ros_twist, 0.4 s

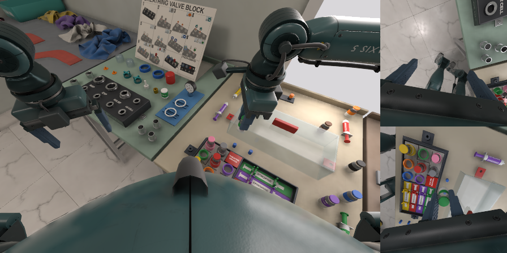R 365 -141 1001, 1 0 -100, 100 -9 1, 23. L 325 269 997, -1 1 -100, 41 -91 -1, 110. Base. Head 0 52. Camera 105 0 1312, 62 0 -79, 0 -100 0

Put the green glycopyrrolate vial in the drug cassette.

right_twist: {linear: {x: -0.063, y: 0.203, z: -0.097}, angular: {x: 0.00, y: 0.00, z: 0.55}}
right_gripper: {position: 0.018}
left_twist: {linear: {x: 0.000, y: 0.000, z: 0.000}, angular: {x: 0.00, y: 0.00, z: 0.00}}
left_gripper: {position: 0.110}
cmd_vel: {linear: {x: 0.000, y: 0.000}, angular: {z: 0.000}}
head: {pan: 0.00, tilt: 0.00}
